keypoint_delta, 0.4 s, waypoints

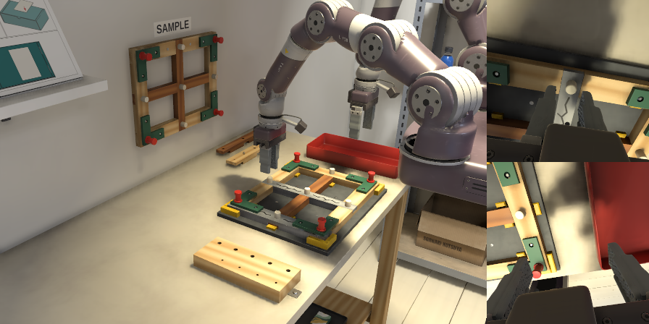R 357 500 1385, 0 100 0, 56 0 83, 94. L 81 576 1277, 0 100 -1, 56 1 83, 30. Base. Camera 647, 1 40 91, 100 -2 0

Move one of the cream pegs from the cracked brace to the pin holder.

R500500500500500500500500500 L503505502500499502500499502 B500500500
